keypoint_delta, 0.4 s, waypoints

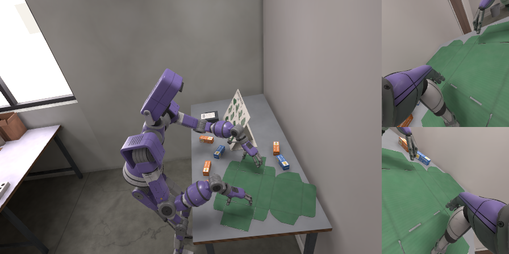R 62 1163 867, 2 100 -2, 100 -1 5, 96, tips 15 -12 123, 21 106 124, 4 106 125, -13 107 122. L 186 1162 1161, 2 100 0, -66 1 75, 96, tips 15 12 123, 21 -106 124, 4 -106 125, -13 -107 122. Base. Camera 1226, -10 58 81, 98 17 0

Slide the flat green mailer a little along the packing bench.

R500516500500500500500500500t500500500i500500500m500500500r500500500 L499517500501500499501500499 B500500500
